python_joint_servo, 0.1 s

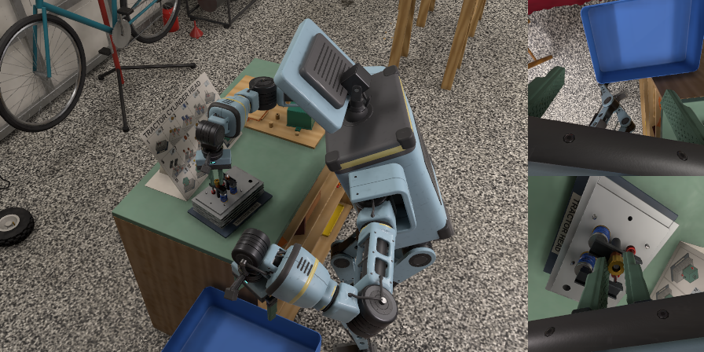R joints 113 8 -80 75 86 -98 -28, 541 -3 160, 0 0 -100, 100 9 0, 18. L joints 96 87 -46 107 97 -115 65, 374 512 257, 0 0 -100, 70 -72 0, 110. Torso joints 425. Base. Camera 277 1221 1399, 6 -71 -70, -100 -5 -4
right.servo_j([1.973, 0.144, -1.404, 1.313, 1.501, -1.718, -0.495])
right.gripper.move(0.018)
left.servo_j([1.669, 1.512, -0.798, 1.860, 1.685, -2.000, 1.138])
left.gripper.move(0.110)
torso.move(0.425)
base.move(0.000, 0.000, 0.000)

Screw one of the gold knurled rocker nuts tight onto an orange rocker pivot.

right.servo_j([1.957, 0.143, -1.379, 1.315, 1.478, -1.737, -0.008])
right.gripper.move(0.009)
